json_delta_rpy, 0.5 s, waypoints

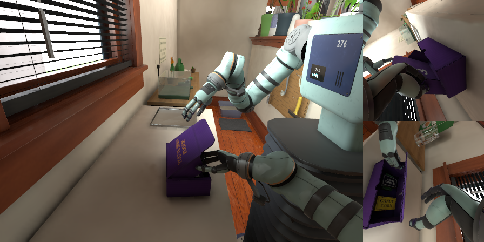R 433 -63 187, 39 -17 -91, 57 82 9, 52, tips 13 7 104, 18 72 105, 3 72 105. L 411 95 96, 94 9 -33, -13 99 -9, 0, tips 12 -38 102, 18 -47 103, 4 -49 104. Base. Camera 433 537 424, 6 -92 -40, -100 -8 2

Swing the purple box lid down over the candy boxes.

{"right": {"position": {"x": -31.3, "y": 59.3, "z": 0.6}, "rotation": {"roll": 1.8, "pitch": 16.4, "yaw": -12.6}, "grip": 0.82, "thumb": {"thumb_x": 0.0, "thumb_y": -6.8, "thumb_z": 0.1}, "index": {"index_x": -0.6, "index_y": 6.0, "index_z": 0.1}, "middle": {"middle_x": -0.1, "middle_y": 5.9, "middle_z": 0.1}}, "left": {"position": {"x": 0.8, "y": 1.2, "z": -0.7}, "rotation": {"roll": -0.1, "pitch": 0.1, "yaw": 0.5}, "thumb": {"thumb_x": 3.2, "thumb_y": -22.2, "thumb_z": -12.4}, "index": {"index_x": -2.0, "index_y": 18.0, "index_z": -9.0}, "middle": {"middle_x": -0.5, "middle_y": 5.3, "middle_z": -2.8}}, "base": {"forward": -0.2, "left": 0.0, "turn_left": 0.0}}
